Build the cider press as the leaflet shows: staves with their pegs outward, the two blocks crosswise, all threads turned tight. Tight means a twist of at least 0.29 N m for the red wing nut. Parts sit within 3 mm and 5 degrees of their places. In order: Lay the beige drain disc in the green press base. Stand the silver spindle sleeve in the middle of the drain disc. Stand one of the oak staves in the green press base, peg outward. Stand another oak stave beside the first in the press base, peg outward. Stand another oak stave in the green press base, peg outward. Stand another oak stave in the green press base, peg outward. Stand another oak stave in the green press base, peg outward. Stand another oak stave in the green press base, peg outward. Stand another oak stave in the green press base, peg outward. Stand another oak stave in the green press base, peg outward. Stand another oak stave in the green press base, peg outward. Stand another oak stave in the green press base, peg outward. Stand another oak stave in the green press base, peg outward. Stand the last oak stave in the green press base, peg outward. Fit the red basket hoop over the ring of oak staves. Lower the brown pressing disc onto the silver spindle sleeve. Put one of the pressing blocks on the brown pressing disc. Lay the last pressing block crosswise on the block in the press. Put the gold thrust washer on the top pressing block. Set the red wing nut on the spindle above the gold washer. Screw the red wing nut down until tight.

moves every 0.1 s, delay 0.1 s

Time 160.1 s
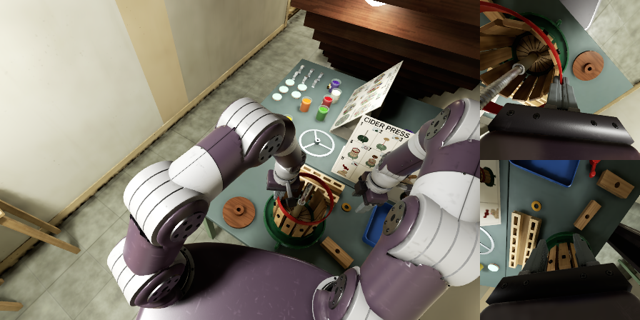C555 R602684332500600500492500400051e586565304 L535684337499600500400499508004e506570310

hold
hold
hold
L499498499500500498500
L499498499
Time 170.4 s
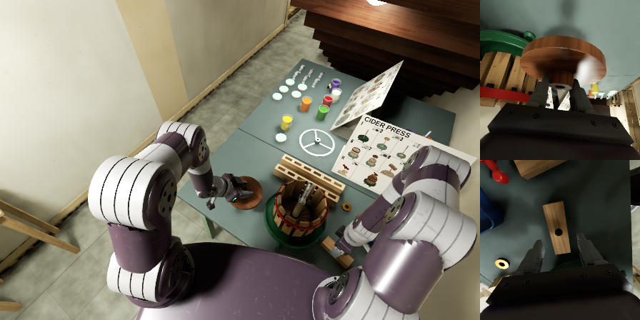C555 R595726306500600500426500433065e599600310 L511700356559574534454496589040e473590321

L526446511500505499500
L533449506499507499500
L540453501499509499500
L545455497498510498500
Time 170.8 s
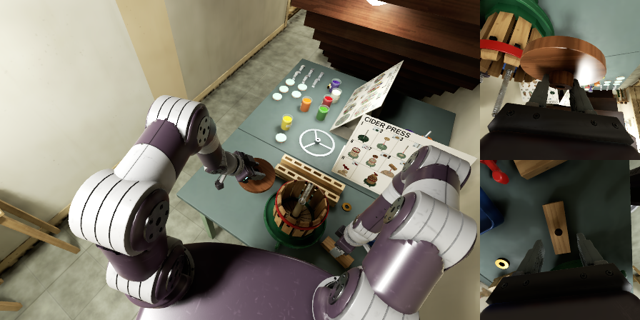C555 R596726306500600500426500433065e599600310 L522676361561574530460495592040e477571316

L547456495498510498500
L546457495498510499500
L543460495498509499500
L538464496499507499500
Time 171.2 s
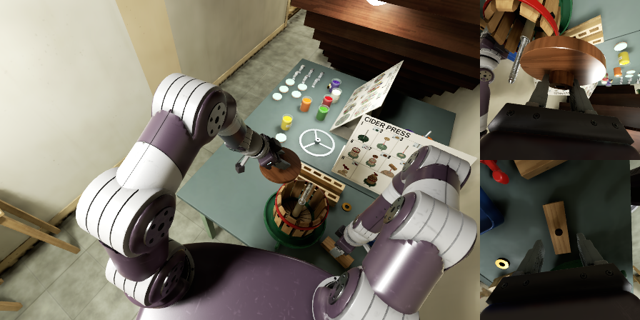C555 R595726306500600500426500433065e599600310 L542658359565574519474498596040e485559312

L527473497500505499500
R499499499 L516483498500503499500
L507491499
L501496499
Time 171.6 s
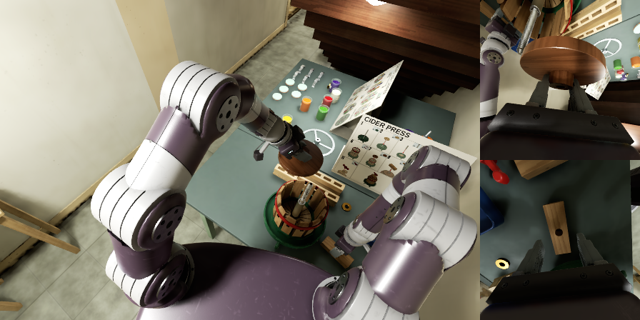C555 R595726306500600500426500433065e599600310 L555646358567574513481500598040e489555311

hold
hold
hold
L500499492
L502499483
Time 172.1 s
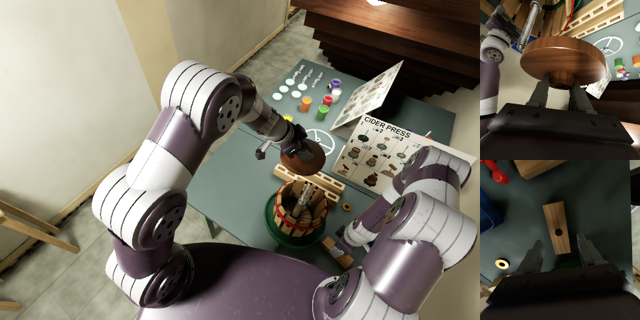C555 R595726306500600500426500433065e599600310 L556646358567573513481500598040e489554310

L505499471499500500500
L508501462
L508503461
L506505467
